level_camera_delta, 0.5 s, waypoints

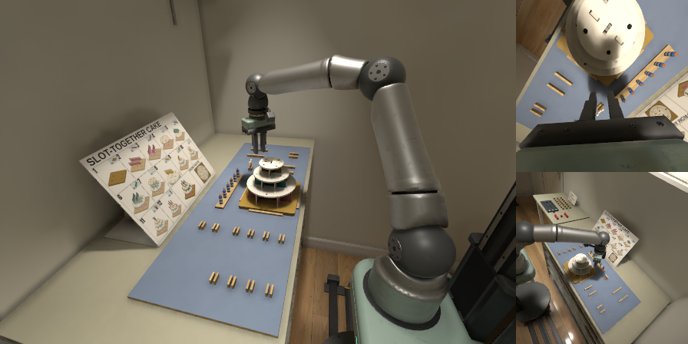R -7 368 800, 0 100 0, -86 0 -51, 20. Base. Camera 518, -2 50 86, 100 3 0

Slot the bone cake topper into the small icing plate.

R468546574500569500500
